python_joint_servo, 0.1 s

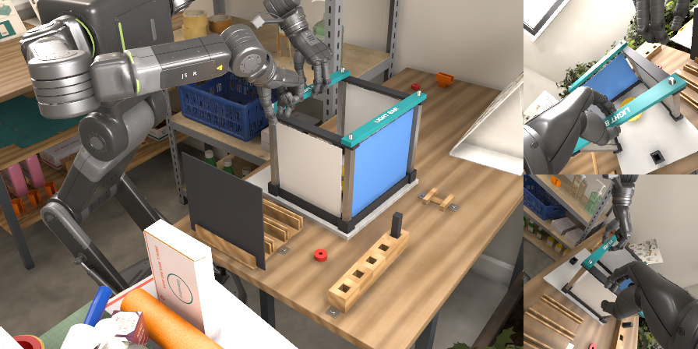R joints 104 42 -99 97 122 -51 -36, 470 -75 1087, 3 9 -100, 16 98 9, 23, tips 15 28 125, 24 66 126, 7 66 126, -10 40 66, -22 39 59. L joints 118 46 -117 120 68 -53 65, 459 129 1053, 1 -2 -100, -95 33 -1, 20, tips 16 -28 124, 23 -63 126, 7 -63 125, -10 -43 56, -22 -42 51. Torso joints 339. Base. Camera 918 -1007 1629, -39 73 -56, 90 44 -5
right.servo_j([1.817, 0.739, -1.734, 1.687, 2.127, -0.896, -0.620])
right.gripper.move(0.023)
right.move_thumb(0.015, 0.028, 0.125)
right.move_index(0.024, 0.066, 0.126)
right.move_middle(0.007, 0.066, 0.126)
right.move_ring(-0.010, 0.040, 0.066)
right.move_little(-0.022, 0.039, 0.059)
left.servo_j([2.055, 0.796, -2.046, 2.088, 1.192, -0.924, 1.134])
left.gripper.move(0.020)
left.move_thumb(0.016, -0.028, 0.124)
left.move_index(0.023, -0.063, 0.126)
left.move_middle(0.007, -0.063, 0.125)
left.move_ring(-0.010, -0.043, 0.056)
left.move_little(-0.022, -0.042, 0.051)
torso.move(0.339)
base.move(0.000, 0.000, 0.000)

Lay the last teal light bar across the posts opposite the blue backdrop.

right.move_thumb(0.015, 0.027, 0.125)
right.move_index(0.024, 0.065, 0.126)
right.move_middle(0.006, 0.065, 0.126)
right.move_ring(-0.010, 0.041, 0.065)
right.move_little(-0.021, 0.039, 0.059)
left.servo_j([2.054, 0.795, -2.045, 2.087, 1.193, -0.924, 1.134])
left.gripper.move(0.007)
left.move_thumb(0.016, -0.027, 0.124)
left.move_index(0.023, -0.064, 0.126)
left.move_middle(0.007, -0.064, 0.125)
left.move_ring(-0.011, -0.043, 0.056)
base.move(0.000, 0.000, 0.001)
